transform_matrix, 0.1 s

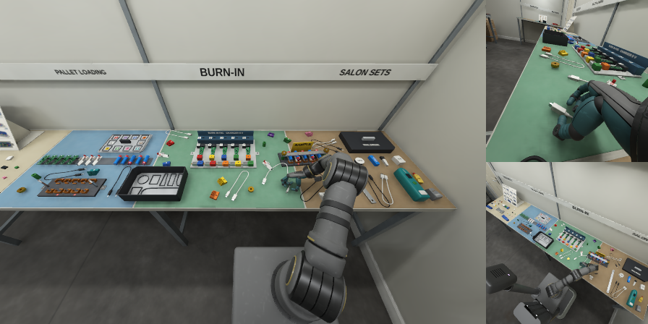R 458 -67 8, -46 29 -84, 52 85 0, 14, tips 14 21 90, 14 58 91, 6 36 62. Base. Head 0 48. Camera 19 158 698, 67 0 -74, 0 -100 0
matrix: -0.718 0.519 -0.463 0.458 0.433 0.855 0.286 -0.067 0.544 0.005 -0.839 0.008; gripper: 0.014; thumb: 0.014 0.021 0.090; index: 0.014 0.058 0.091; middle: 0.006 0.036 0.062
base: 0.000 0.000 0.000
head: 0.000 0.839

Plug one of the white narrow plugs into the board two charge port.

matrix: -0.720 0.518 -0.462 0.455 0.434 0.855 0.283 -0.066 0.542 0.003 -0.841 -0.002; middle: 0.006 0.037 0.061
